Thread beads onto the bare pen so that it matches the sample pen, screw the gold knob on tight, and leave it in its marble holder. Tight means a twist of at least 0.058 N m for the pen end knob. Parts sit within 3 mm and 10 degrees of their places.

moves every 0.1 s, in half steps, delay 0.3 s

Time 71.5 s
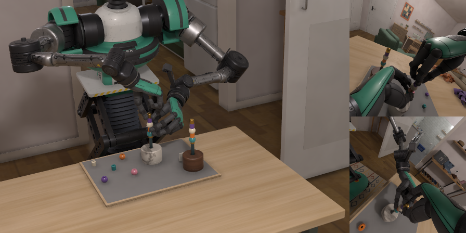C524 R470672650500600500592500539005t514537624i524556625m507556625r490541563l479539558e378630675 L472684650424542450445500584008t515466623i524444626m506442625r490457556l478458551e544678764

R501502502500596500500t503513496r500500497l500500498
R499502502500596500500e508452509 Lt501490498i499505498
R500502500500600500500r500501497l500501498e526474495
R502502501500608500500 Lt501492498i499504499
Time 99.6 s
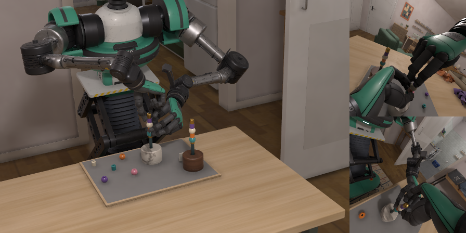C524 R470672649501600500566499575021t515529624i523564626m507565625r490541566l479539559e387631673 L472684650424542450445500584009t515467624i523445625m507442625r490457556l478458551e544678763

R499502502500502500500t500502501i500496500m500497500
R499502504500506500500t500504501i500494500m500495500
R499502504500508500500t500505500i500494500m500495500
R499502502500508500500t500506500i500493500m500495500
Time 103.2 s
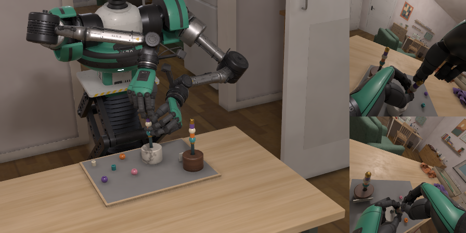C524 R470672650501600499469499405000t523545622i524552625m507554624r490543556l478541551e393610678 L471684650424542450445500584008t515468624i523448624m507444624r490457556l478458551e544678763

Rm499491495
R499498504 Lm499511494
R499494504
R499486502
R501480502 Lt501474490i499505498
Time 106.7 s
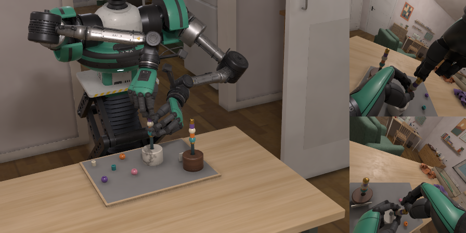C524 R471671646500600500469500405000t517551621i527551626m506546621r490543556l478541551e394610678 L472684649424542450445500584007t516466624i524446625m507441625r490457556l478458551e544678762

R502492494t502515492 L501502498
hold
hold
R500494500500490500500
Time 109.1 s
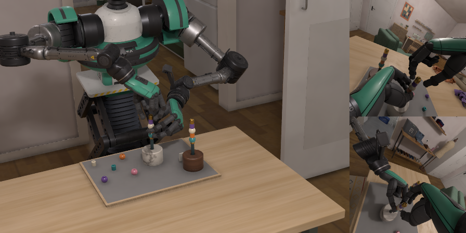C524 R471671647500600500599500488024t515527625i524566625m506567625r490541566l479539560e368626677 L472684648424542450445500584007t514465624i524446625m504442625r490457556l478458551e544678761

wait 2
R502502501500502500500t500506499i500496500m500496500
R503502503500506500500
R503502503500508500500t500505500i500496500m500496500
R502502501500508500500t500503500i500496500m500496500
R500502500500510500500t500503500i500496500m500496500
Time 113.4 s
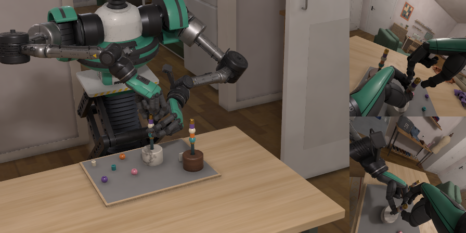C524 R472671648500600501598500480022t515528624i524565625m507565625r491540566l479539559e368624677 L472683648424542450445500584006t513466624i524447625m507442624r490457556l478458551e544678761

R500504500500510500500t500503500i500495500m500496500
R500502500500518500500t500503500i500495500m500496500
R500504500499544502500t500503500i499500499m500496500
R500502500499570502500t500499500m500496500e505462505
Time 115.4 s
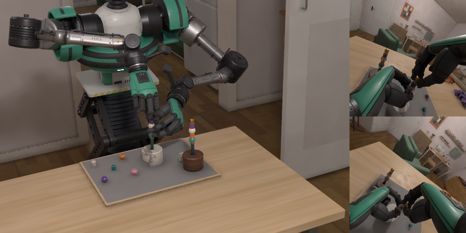C524 R471672648500600500531500405001t513538623i525557626m506552624r490541557l478541552e379613678 L472684647424542450445500584006t514466624i524447625m506442624r490457556l478458551e544677761

R500502500499538502500t509519492i495484493m500497499
R500502500500516500500t509520491m500496498
R498502499t509514495i495487494m500498500
Rt509516494i494485493m500497499
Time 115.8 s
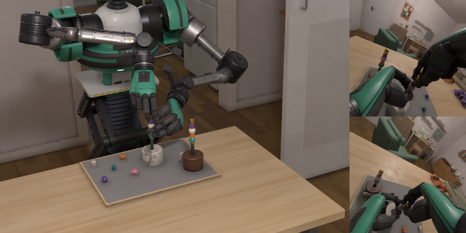C524 R472672648500600501494501400000t512538623i525556626m506551623r490542556l478542551e388611678 L472684647424542450445500584006t514466624i524446625m508442624r490457556l478458551e544678761

Rm500498499
Rt510518493i496484493m500498499 Lt503478491
Rt510520492
R500502500499516502500t510522490i496482492m500497498
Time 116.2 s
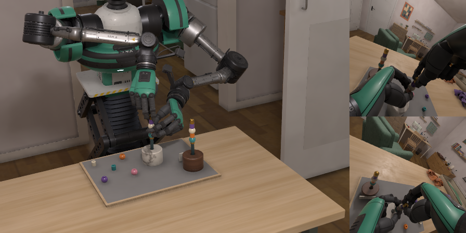C524 R471672648500600501487501401000t512538623i524557626m506551623r490543556l478542551e390611678 L472684647424542450445500584006t514465624i524446625m508442624r490457556l478458551e544678761

R500502500499542502500m500497499
R502502501499562502500e557500504
R502502501500568500500t510521491
R500502500500556500500t510518493i496483493m500499500
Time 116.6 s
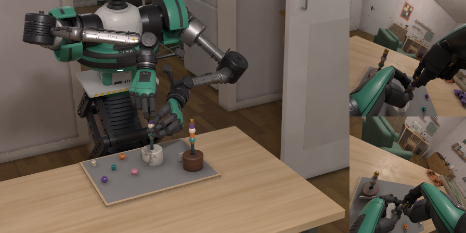C524 R471672648500600500484500401000t513538623i524557626m506551623r490543556l478542551e391611678 L472684647424542450445500584006t514465624i524446625m508442624r490457556l478458551e544678761

R500502500502530501500t510514495i497486494m500501501
Rt510516494i497485493
Rt510518493i496483493m500499500
R500502500499500502500t510521491i495481491m500497498
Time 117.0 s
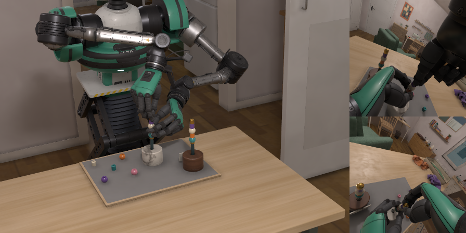C524 R472672648500600500445500416000t513538623i524557626m506551624r490543556l478542551e402612678 L472684647424542450445500584006t514465624i524446625m508442624r490457556l478458551e544678761

Rt511522491m500496498 Lt504478491
Ri497481492m501497499
Rm501498500
R498502499500512500500e507494504
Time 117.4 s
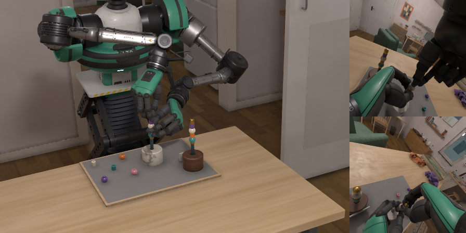C524 R472672648500600501442500418001t513538623i523557626m505551624r490543556l478542551e403612678 L472684647424542450445500584006t514465624i524446625m508442624r490457556l478458551e544678761

R498502499500532500500t509518493i494482492m500500499e528484512
R500502500500546500500t509514495i494485493m500501500e544486515
R502502499500550500500t509515494i493485493
R502502499500538500500t503517492i494491496m499494496
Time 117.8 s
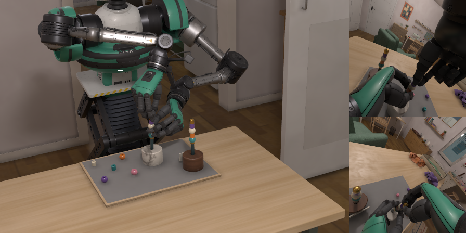C524 R472672648499600500440500420000t514539623i527556626m506551624r490543556l478542551e404612679 L472684647424542450445500584006t515465623i524446625m508442624r490457556l478458551e544678761

R500502500t503514495i495492497m499495497
Rt505515495
Rt507516494i495489496m500494497
Rt507519492i496488495m500493496
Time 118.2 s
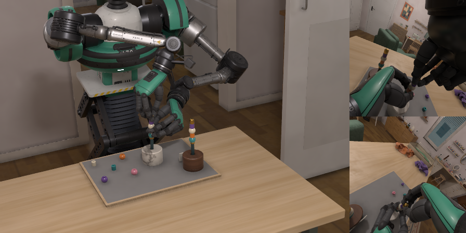C524 R472672648500600500419500442000t512539623i527554625m506552624r490543556l478542551e411611681 L472684647424542450445500584006t515465623i524446625m508442624r490457556l478458551e544678761

hold
Rt506511496i497493497m500499498r500498502l501499502
Rt505496500i498504499m501509501r500498504
Rt505487502i499510500m501513502r500498509l501498507
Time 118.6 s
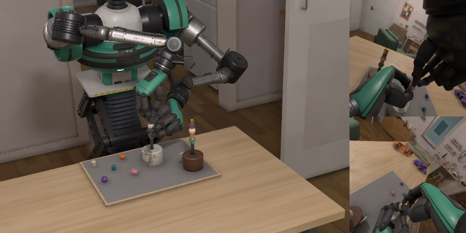C524 R472672648500600500418500443000t510540623i525556626m505552624r490543556l478542551e411611681 L472684647424542450445500584006t515465623i524446625m508442624r490457556l478458551e544678761

Rt505486502i499510500m501514503r500499505
Rt503488501i499507500
Rt500496500i499502500m500503500r500500502l500500502
hold
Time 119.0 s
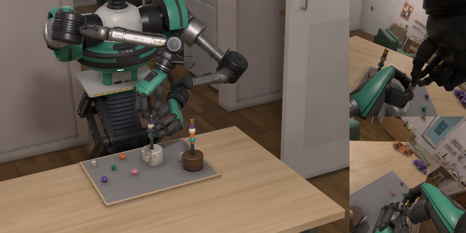C524 R472672648500600500418500443010t513536623i525561625m506559624r490541560l479540554e411611681 L472684647424542450445500584006t515465623i524446625m508442624r490457556l478458551e544678761

hold
Rr500500502l500499501
hold
hold
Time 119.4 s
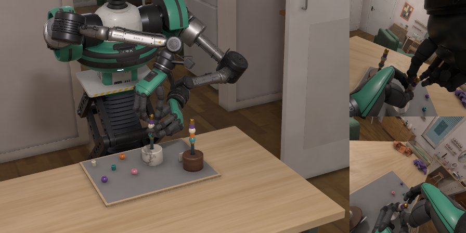C524 R472672648500600500418500443026t515526624i524567625m506567625r490541565l479540559e411611681 L472684647424542450445500584006t516465623i524446625m508442624r490457556l478458551e544678761

R500492500500502500500t500497500i500503500m500503500 Lt502484494i498506498m498510495
R498478499 Lt501495499i500502500m499503499
R496462501 Lt500501500i500499500m500499500
R489454503e489468509 Lt500501500i500499500m501499500
R482450505e482458513 Lt500501500i500498500m501498500
R476450506e477452516 Lt500502500i500498500m500498500
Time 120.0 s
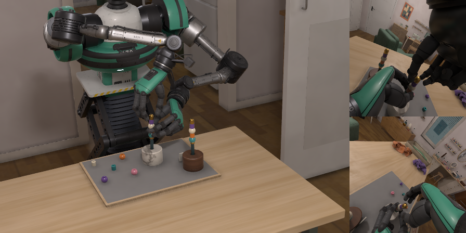C524 R472670648500600500417500444030t515524624i524569625m506569625r490541566l478539560e411611681 L472684647424542450445500584007t515466624i524446625m507442624r490457556l478458551e544678761

R471452506e474452518 Lt499506500i500491500m500494500r500501502l500501501
R469454508e473450521 Lt499513500i500486500m499488501l501502503
R466456509e473450523 Lt499512500i500485500m499488501r500502506l501502506
R469458508e474452526 Lt500507500r500501504l500501504
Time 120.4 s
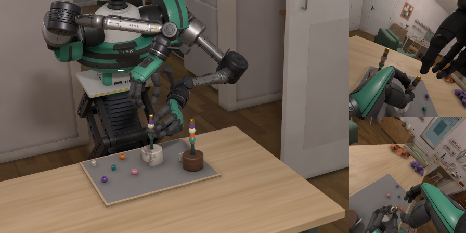C524 R469660649500600500417500444031t515523624i524570625m506570625r490541566l478539560e408604683 L472684648424542450445500584012t516468624i524443625m508439624r490457556l478458551e544678761

R473464507e481462522 Lt500502500
R480476505e487474517 L501502502r500500502l500500502
R489488503 L509502507
L521500514r500500502
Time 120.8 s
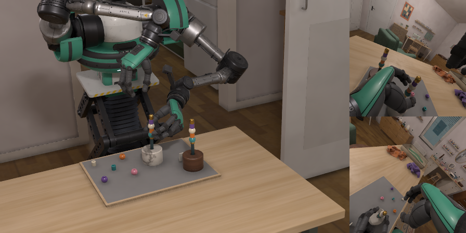C524 R462650650500600500417500444032t515523624i524570625m506570625r490541566l478539560e402594687 L472684647424542450445500584039t515481624i524428625m507427625r490459561l478460556e544678761

L538500526r500500502l501500501
L553494534r500500502
L563488541r500500502
L567480544l500501501
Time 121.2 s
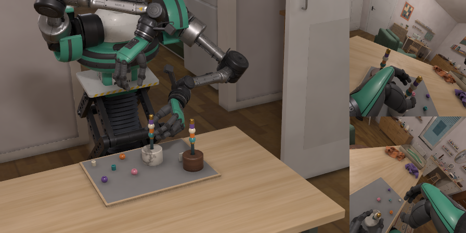C524 R460647651500600500417500444032t515523624i524570625m506570625r490541566l478539560e400590690 L474684649424542450445500583040t515481624i524426625m507426625r490459563l478460558e545677763

L563474541e545446554
L554474536
L540480526
R500502500 L526486518
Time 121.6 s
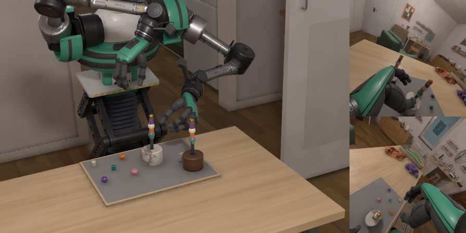C524 R460647651500600500417500444032t515523624i524570625m506570625r490541566l478539560e400590690 L486681657424542450445500583040t515481624i524426625m507426625r490459566l479461559e553672774

L512494508
hold
L500502500
hold
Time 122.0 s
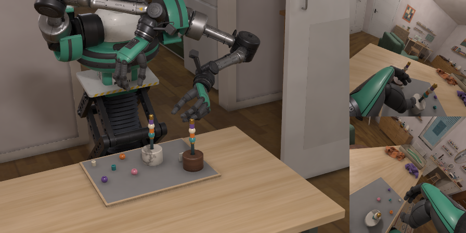C524 R460647651500600500417500444032t515523624i524570625m506570625r490541566l478539560e400590690 L494677662424542450445500583040t515481624i524426625m507426625r490459566l478461560e558664782

hold
hold
hold
hold
